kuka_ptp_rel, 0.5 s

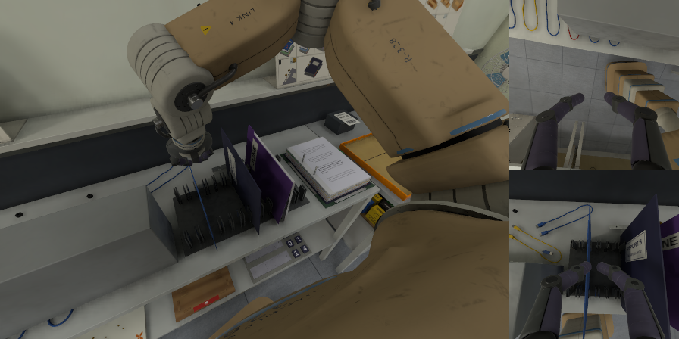R joints 123 8 -115 104 -71 -3 -74, 474 -132 257, 49 -9 -87, -19 -98 -1, 8, tips 0 -12 146, 0 12 147. L joints 162 46 -146 110 -81 41 -136, 319 414 346, 0 0 -100, 0 -100 0, 30, tips 0 24 146, 0 -23 147. Torso joints 541. Base. Head -37 46. Camera 84 -40 606, 56 -42 -72, -60 -80 1

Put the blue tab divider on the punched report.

R: PTP_REL {A1 -0.02, A2 -0.49, A3 0.05, A4 -0.44, A5 -0.10, A6 0.19, A7 0.02}
L: PTP_REL {A1 0.00, A2 0.25, A3 -0.35, A4 -0.28, A5 -0.05, A6 -0.15, A7 -0.55}
L: GRIP(30.3)
SET_base({forward 3.0, left 17.4, turn_left 0.00})
